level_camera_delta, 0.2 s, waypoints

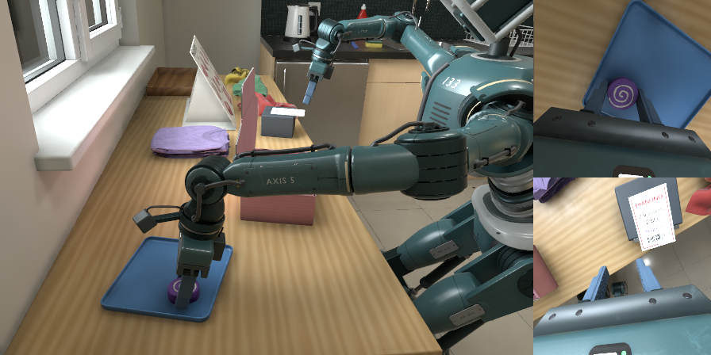R 144 336 1287, -24 97 5, 22 0 98, 50. L -121 470 536, -24 97 -3, -14 -1 99, 49. Base. Camera 488, 2 43 90, 100 -4 0

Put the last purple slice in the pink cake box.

R500500500 L500501500501500500496 B500500500
